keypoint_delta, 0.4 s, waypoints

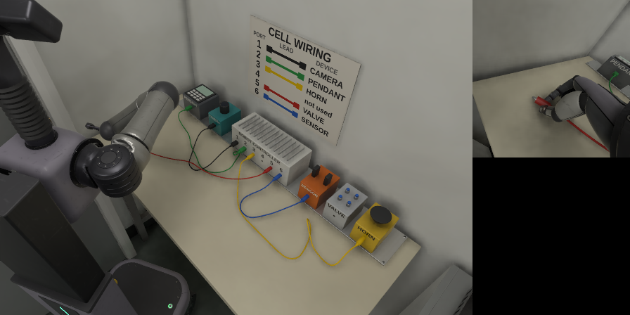R -477 890 951, -39 91 16, 40 0 92, 2, tips 13 28 104, 13 48 105, 6 37 54, -8 34 49. Base. Camera 905, 0 72 69, 100 1 0

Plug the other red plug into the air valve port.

R530447488503499510501499501t502511497i501491497m500500500r500501498
